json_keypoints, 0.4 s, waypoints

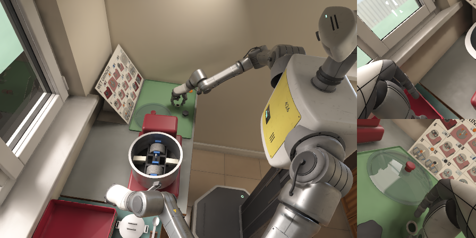R 474 -482 47, 0 1 -100, 98 19 0, 22, tips 14 24 135, 16 77 135, 7 47 80, -11 43 71. L 631 224 202, 16 -6 -99, -93 34 -17, 19, tips 15 -26 134, 16 -76 135, 7 -46 80, -11 -44 71. Base. Camera 434 550 1101, 2 -65 -76, -99 -12 8
{"right": {"points": [473.7, -482.6, 166.9, 453.0, -485.9, 46.9, 494.4, -478.0, 46.9], "thumb": [14.2, 24.0, 134.6], "index": [15.9, 77.3, 135.5], "middle": [6.9, 47.3, 80.2], "ring": [-11.2, 43.3, 70.9]}, "left": {"points": [611.5, 231.7, 320.0, 612.6, 231.0, 198.4, 649.0, 217.7, 205.2], "thumb": [14.5, -25.8, 133.9], "index": [16.5, -76.2, 135.5], "middle": [7.2, -46.4, 79.5], "ring": [-10.8, -43.5, 71.2]}, "base": [0.0, 0.0, 0.000]}

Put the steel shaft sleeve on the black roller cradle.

{"right": {"points": [474.3, -483.4, 151.8, 453.7, -486.8, 31.7, 495.1, -478.9, 31.8], "thumb": [13.8, 24.0, 134.6], "index": [15.7, 77.5, 135.4], "middle": [6.6, 47.6, 79.6]}, "left": {"points": [611.7, 231.4, 319.9, 612.7, 230.7, 198.3, 649.3, 217.4, 205.1], "thumb": [14.6, -24.9, 134.6], "index": [16.4, -76.5, 135.5], "middle": [7.1, -46.5, 79.7], "ring": [-10.8, -43.9, 71.5]}, "base": [0.2, 0.1, 0.000]}
